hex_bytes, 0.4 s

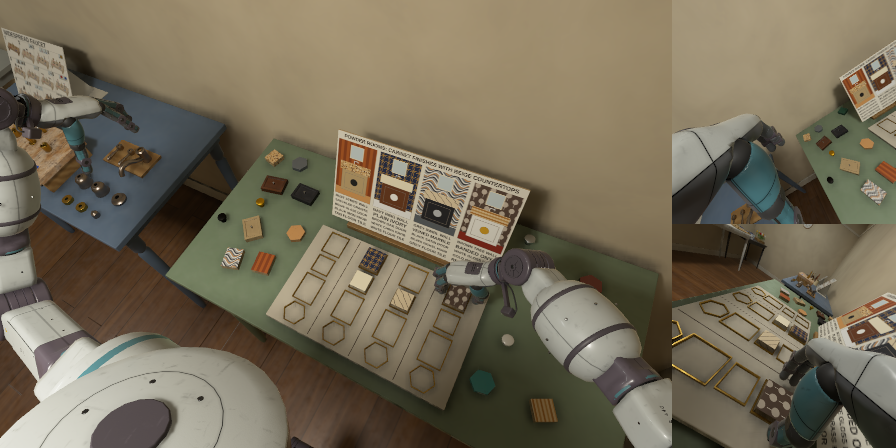R 197 1087 435, 0 100 0, -87 0 49, 70, tips 21 12 153, 34 103 155, 9 103 155. L -621 659 670, 0 100 0, -49 0 -87, 119, tips 21 14 152, 34 -129 154, 9 -130 154. Base. Camera 1143, -11 84 53, 99 13 0

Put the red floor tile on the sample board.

77468D73A800800800688800800800800800800800800800800800800800800800000800800800800800800800800800800800800
